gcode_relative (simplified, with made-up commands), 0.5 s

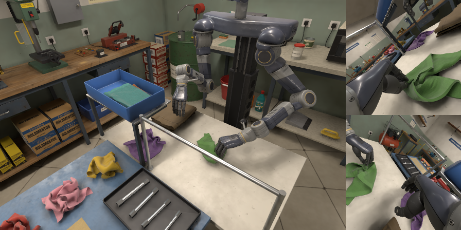R 453 -42 184, 15 10 -98, 80 57 18, 56, tips 15 11 124, 21 82 125, 4 82 125, -13 83 122, -28 85 109. L 459 217 48, 31 -25 -91, -72 57 -40, 0, tips 15 -40 125, 21 -51 126, 3 -49 126, -12 -47 122, -28 -49 109. Base. Camera 1137 610 845, -55 -59 -58, -71 70 -5

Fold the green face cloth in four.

T1 G91 G1 X0.0 Y0.0 Z0.0 A0.0 B0.0 C0.0 S55.8
T2 G91 G1 X-4.1 Y7.7 Z61.8 A0.6 B0.5 C1.0 S0.0
